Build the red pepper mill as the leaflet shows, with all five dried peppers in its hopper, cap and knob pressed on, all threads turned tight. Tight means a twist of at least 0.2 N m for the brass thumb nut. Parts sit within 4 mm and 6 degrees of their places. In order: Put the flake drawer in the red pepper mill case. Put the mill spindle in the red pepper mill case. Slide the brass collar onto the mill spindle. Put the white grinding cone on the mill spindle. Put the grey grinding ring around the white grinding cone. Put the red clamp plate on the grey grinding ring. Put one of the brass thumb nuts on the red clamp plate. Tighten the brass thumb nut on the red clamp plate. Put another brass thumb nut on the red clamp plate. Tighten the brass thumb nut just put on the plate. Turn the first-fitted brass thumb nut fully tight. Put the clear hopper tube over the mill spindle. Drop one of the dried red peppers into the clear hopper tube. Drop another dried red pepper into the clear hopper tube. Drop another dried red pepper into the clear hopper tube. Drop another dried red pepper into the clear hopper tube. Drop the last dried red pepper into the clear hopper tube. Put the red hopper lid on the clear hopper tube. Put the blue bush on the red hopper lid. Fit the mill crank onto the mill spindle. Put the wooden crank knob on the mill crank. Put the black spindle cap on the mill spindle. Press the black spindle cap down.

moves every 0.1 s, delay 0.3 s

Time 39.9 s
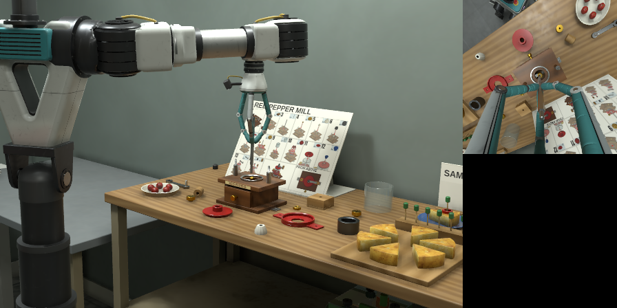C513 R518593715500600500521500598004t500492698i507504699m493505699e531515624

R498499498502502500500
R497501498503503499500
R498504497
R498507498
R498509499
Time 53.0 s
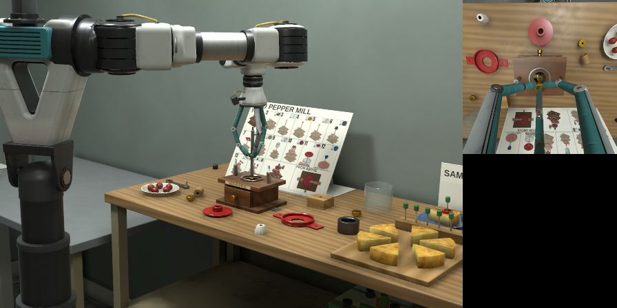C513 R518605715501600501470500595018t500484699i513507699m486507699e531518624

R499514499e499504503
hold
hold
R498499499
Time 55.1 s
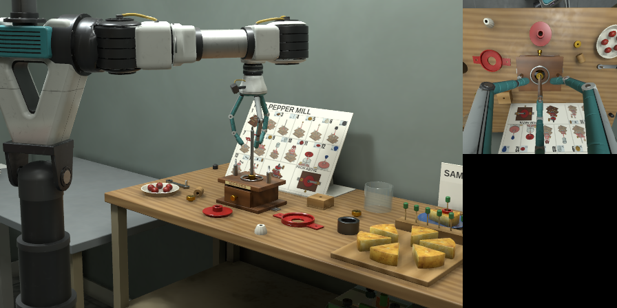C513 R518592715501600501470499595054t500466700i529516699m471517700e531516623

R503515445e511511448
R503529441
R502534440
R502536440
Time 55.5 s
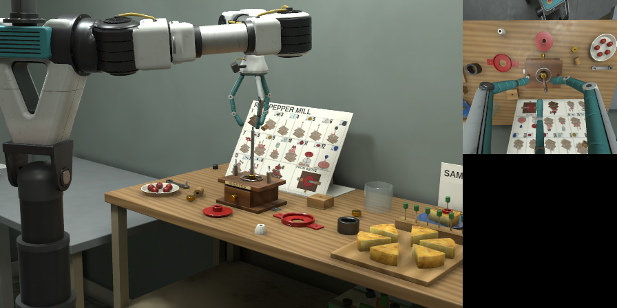C513 R518580706501600501470499595055t500466700i529517699m470517700e533511617

R501537440
R501537440499500501500
R502536440
R502536441
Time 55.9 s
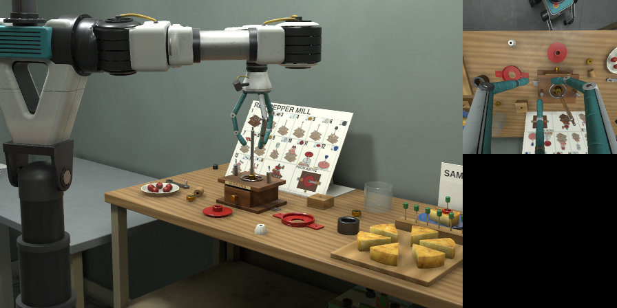C513 R520591687501600501470499595055t500466700i529517699m470517700e535516598

R502537441
R501540442499500500500
R501545449e487503457
R501550457e489503469
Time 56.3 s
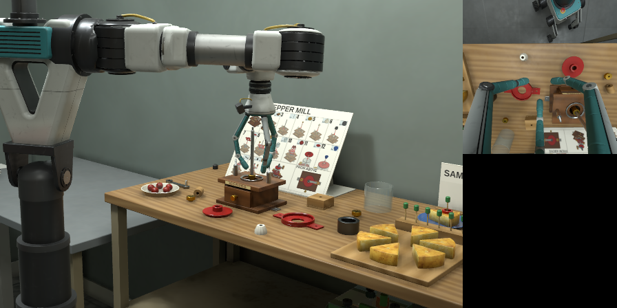C513 R521604667500600501470499595055t500466700i529517699m470517700e534519578

R501548470e493503483
R500542482
R499531491
R498521495
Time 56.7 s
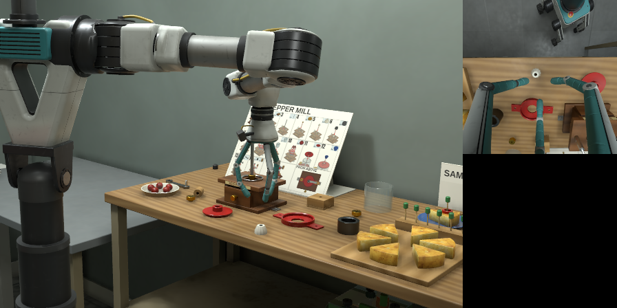C513 R522620651500600500470500595055t500466700i529517699m470517700e530520564

R498511498
R499505499
R499502499
hold
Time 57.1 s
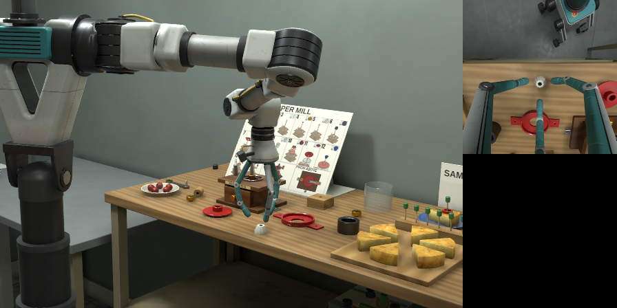C513 R522630647500600500470500595055t500466700i529517699m470517700e530521563

hold
hold
R498508500t500503500i498499500m503499500
R498517500t500503499i496498499m504498499
R498521500t500508498i491495498m510494497
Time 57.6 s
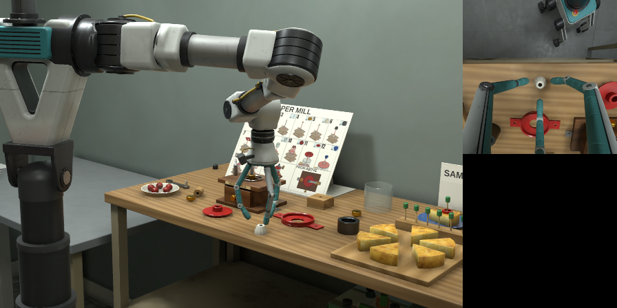C513 R522631647500600500470500595055t500466700i529517699m470517700e530521564

R499519500t500501500i499500500m501499500
R499515499t500504500i496497500m505497500
R499510499t500497502i503502502m496502502
R498505500t500498501i502501501
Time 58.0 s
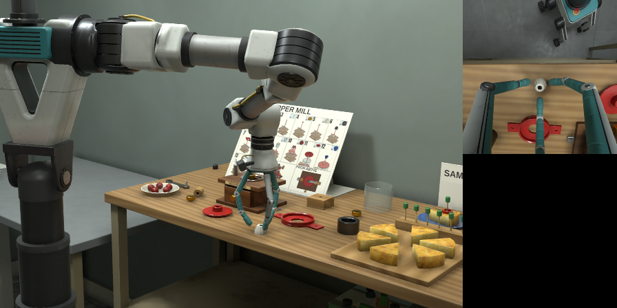C513 R522637648500600500470500595042t500472698i524514698m477513698e531521566

hold
Rm498501500
hold
Ri502501500
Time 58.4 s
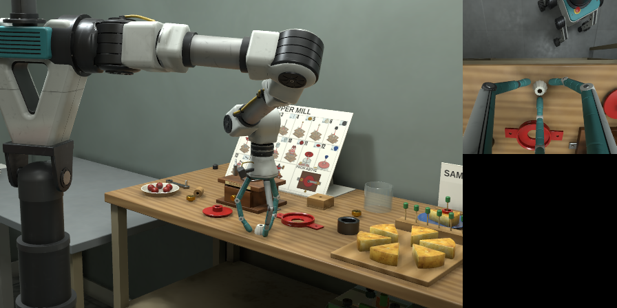C513 R522640647500600500470500595046t500470700i525514699m475514700e531522568

Rm499501500
Rt500506500i495498500m505498500
Rt500512500i490494500m510495500
Rt500513500m510494500
Rt500503499i498499499m502498499
Rt500506497i493496497m508495497
Rt500511496i486492495m514492495
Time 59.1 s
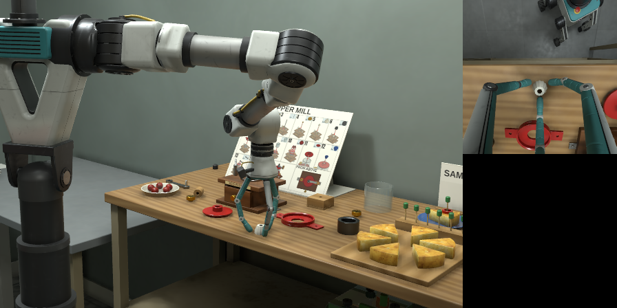C513 R522640647500600500470500595038t500475700i522513699m478513699e531522568

Rt500512496i485491495m516491495
Rt500511497
R499499499
hold
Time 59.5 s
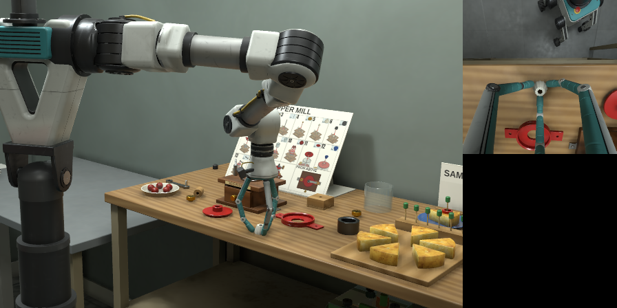C513 R522641648500600500470500595029t500479699i518511698m481511699e531522568

hold
hold
R498487502
R498475506500501500500
R497462519500502500500
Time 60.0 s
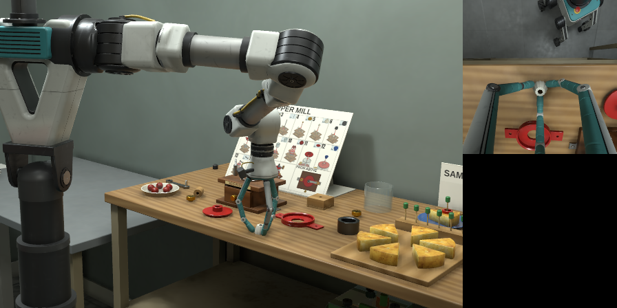C513 R522641647500600500470500595029t500480698i518511698m482511699e531522568

R496455532500504500500
R496452542500505500500
R496451546500506500500
R496451547500506500500
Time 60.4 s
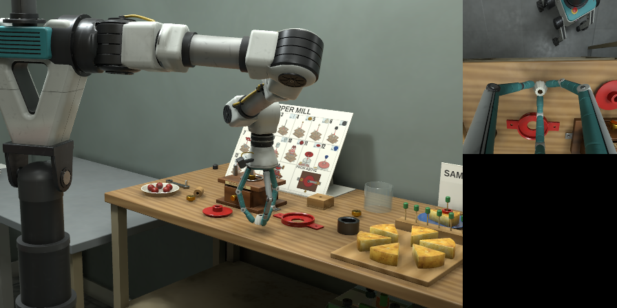C513 R522633651500600500471500596029t500480698i518511698m482511699e531521567

R496450547500507500500
R495450547500507500500
R495450547500507500500
R495450547500506500500
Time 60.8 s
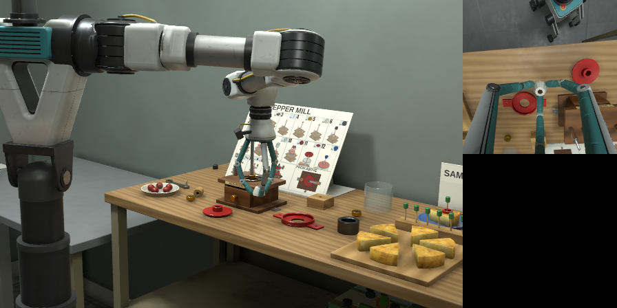C513 R521617666500600500478500598029t500480698i518511698m482511699e533521576

R495450546500506500500
R495450546500506500500
R495450546500506500500e497480544
R495450546500506500500e495475546
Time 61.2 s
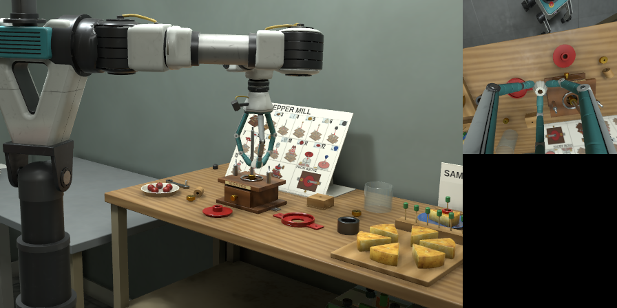C513 R520601682500600500486500599029t500480698i518511698m482511699e535519590

R496450547500507499500e493475546
R496453548500507499500
R496459546500506500500
R496480537501505500500
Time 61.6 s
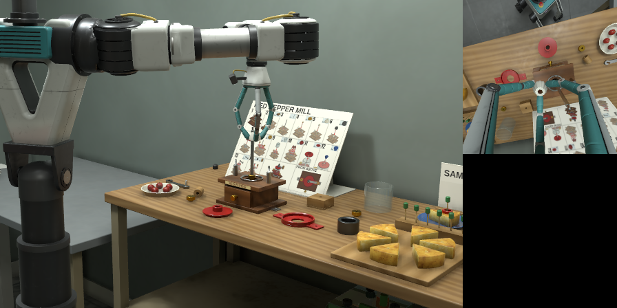C513 R519585698500600500493500600029t500480698i518511698m482511699e535514605

R497501525
R497512513
R498512505
R499508501
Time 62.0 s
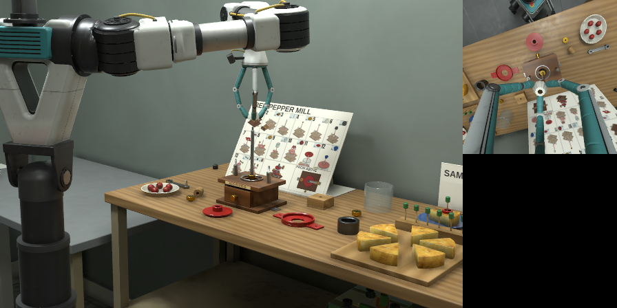C513 R518574712500600500500500600029t500480698i518511698m482511699e531508621

R499504499
R498502499
R498500499500501500500
hold
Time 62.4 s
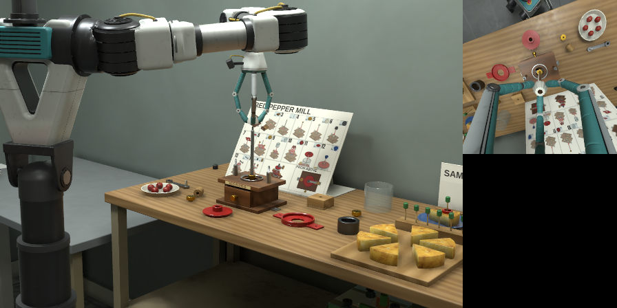C513 R518578715500600500500500600029t500480698i518511698m482511699e531509623

hold
hold
R498499498501497500500
R498500497502495500500
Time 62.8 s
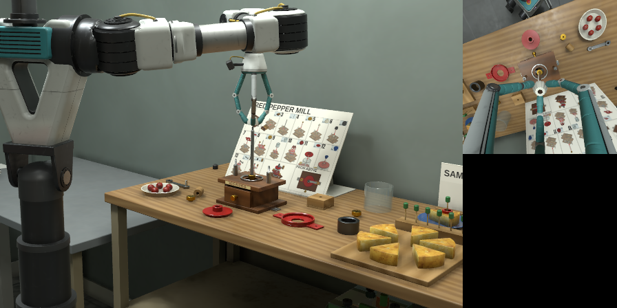C513 R518579715500600500501500600029t500480698i518511698m482511699e531509623

R498501497502495501500
R498503497502496501500
R498505499t500510498m516492495
R498506499
R498504499
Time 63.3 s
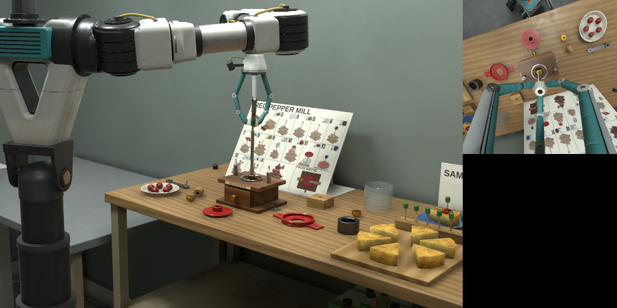C513 R518579715500600502497498600029t500480698i518511698m482511699e531510622

R498502499
hold
hold
hold
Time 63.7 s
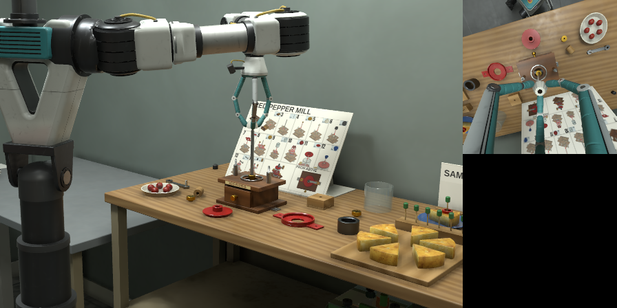C513 R518581714499600503495497600029t500480699i518510698m482511699e532511621

R499501499
R499504499
R499506499
R498506499
R498504499
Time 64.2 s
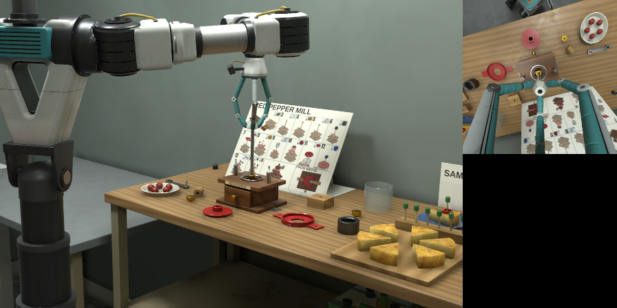C513 R518582714499600503495497600029t500480699i518510698m482511699e532511621

hold
hold
hold
R498510499
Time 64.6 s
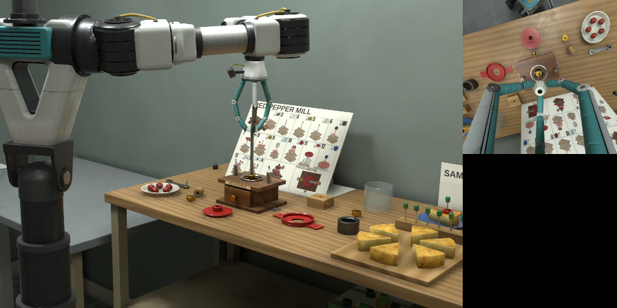C513 R518584714499600503495497600029t500480699i518510698m482511699e532512621

R498523499e500505501
R499537499
R499543499
R499547499
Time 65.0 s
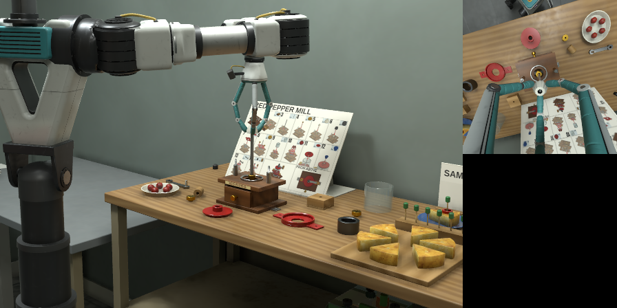C513 R518586714499600503495497600029t500480699i518510698m482511699e532512621

R498548499
R499547499i485493495m515491495
R498544499
R499535499
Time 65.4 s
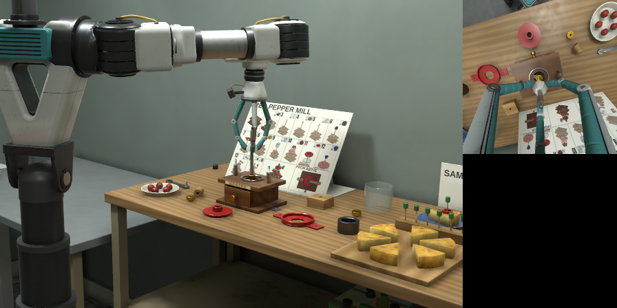C513 R518601714499600502495497600029t500480699i518510698m482511699e532516622

R498525499e499506502
R498513499
R498505499
hold
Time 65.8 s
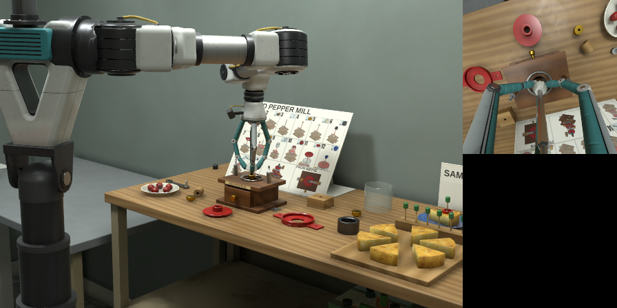C513 R518615714499600502495498600029t500480699i518511698m482511699e531521623

hold
hold
Rt500505499i493496498m508496498
R499498499t500499500i500499500m500500501
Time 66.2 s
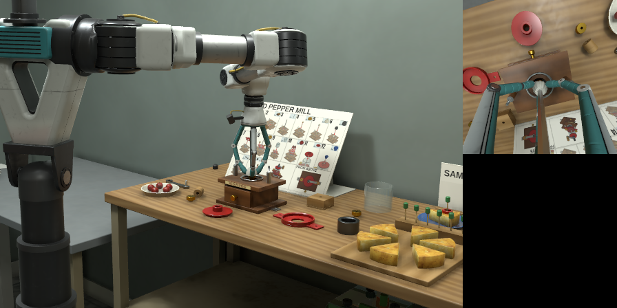C513 R518618714499600503495497600029t500480699i518511698m482511699e531521624

R499497499i501500500m499500500
R499495499t500498500i501501500m499501500
R499486499t500498500i502501500m499501499
R498474500t500497500i502501500m498501500
R498457500t500491500i508504500m493504500
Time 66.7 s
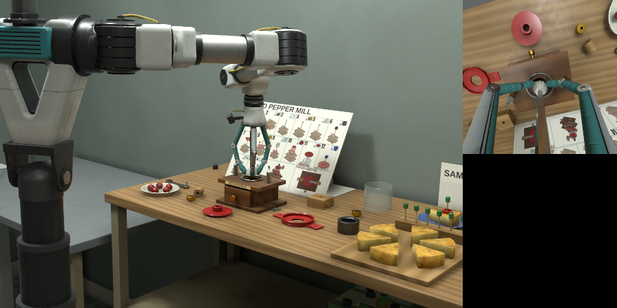C513 R518617714499600503495497600032t500478699i519511699m480512700e531521624

R498444499t500488500i511506500m490506500
R498435499m491505500
R498432499t500495500e500477497
R499431498
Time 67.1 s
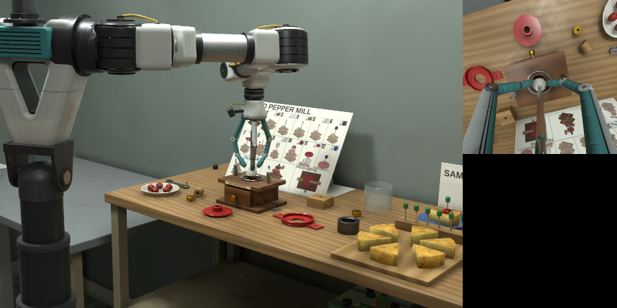C513 R518611715499600503495497600039t500474699i522513699m478513699e531519623

R500435494
R505455479499499499500
R510479463
R516504450499498500500
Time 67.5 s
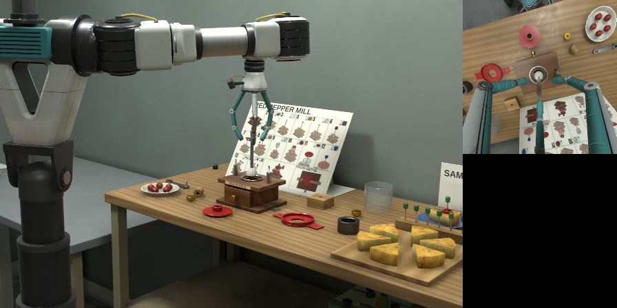C513 R518589715499600503495497600059t500464699i531518699m469518699e532512621

R521519445499498500500
R524528445499497500500
R526531447
R528532449499497500500
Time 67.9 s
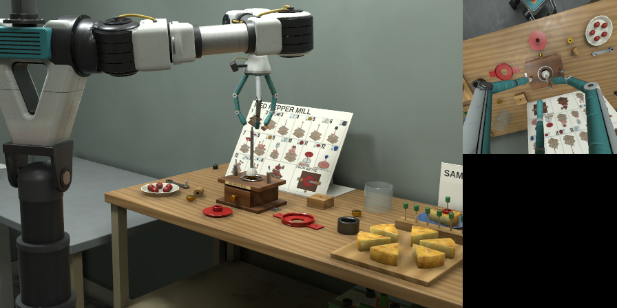C513 R521579705500600503494497600059t500464699i531518699m469518699e534511612

R530532450
R533532452499498500500
R536532455500498499500
R540532458500497499500
